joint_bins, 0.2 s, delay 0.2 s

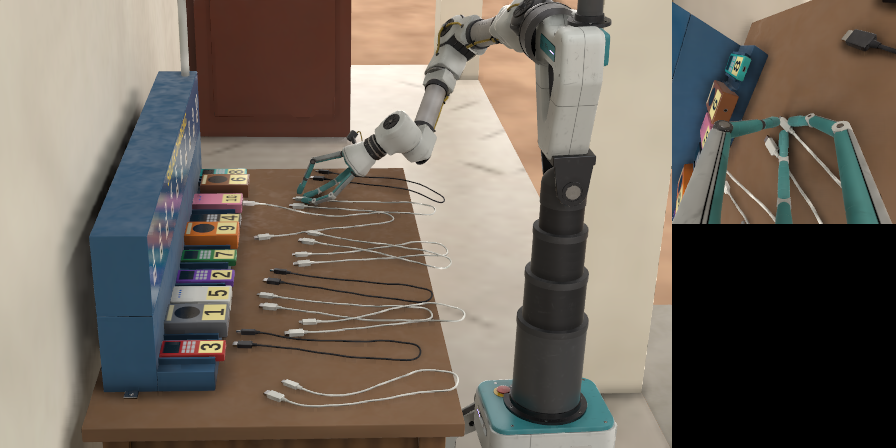R joints 46 70 -97 120 -16 -61 -72, 555 -329 14, 78 -14 -61, -60 11 -79, 14, tips 0 -14 199, 12 6 199, -12 6 199. Torso joints 377. Base. Camera 671 2198 1052, -7 -91 -40, -100 7 0

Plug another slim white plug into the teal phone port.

127 127 128 127 127 129 129 12 128 129 127 124 126 126 132 125 126 128 128 128 128
